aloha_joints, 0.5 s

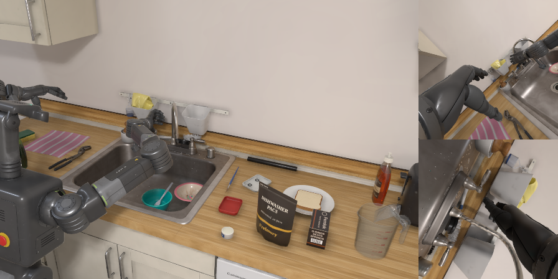R joints 117 28 -106 82 27 -53 6, 757 -176 148, 75 -62 -24, 64 77 0, 0, tips 64 96 80, 23 80 105, 5 84 111, -13 79 106, -32 69 92. L joints 112 59 -45 124 80 -80 43, 441 175 291, 50 -23 -84, -76 35 -55, 96, tips 15 12 123, 21 -106 124, 4 -106 125, -13 -107 122, -28 -104 102. Torso joints 183. Base. Camera -639 -949 865, 83 33 -45, 38 -92 2
[1.957, 1.022, -0.783, 2.156, 1.392, -1.403, 0.751, 1.00, 0.015, 0.012, 0.123, 0.021, -0.106, 0.124, 0.004, -0.106, 0.125, -0.013, -0.107, 0.122, -0.028, -0.104, 0.102, 2.049, 0.493, -1.850, 1.436, 0.471, -0.923, 0.106, 0.00, 0.064, 0.096, 0.080, 0.023, 0.080, 0.105, 0.005, 0.084, 0.111, -0.013, 0.079, 0.106, -0.032, 0.069, 0.092, 0.183, 0.000, 0.000, 0.000]

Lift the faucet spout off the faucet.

[1.957, 1.022, -0.783, 2.156, 1.392, -1.403, 0.750, 1.00, 0.015, 0.012, 0.123, 0.021, -0.106, 0.124, 0.004, -0.106, 0.125, -0.013, -0.107, 0.122, -0.028, -0.104, 0.102, 1.996, 0.439, -1.844, 1.243, 0.477, -0.797, 0.057, 0.00, 0.065, 0.096, 0.080, 0.023, 0.080, 0.105, 0.005, 0.084, 0.111, -0.013, 0.078, 0.106, -0.032, 0.069, 0.092, 0.183, 0.000, 0.000, 0.000]
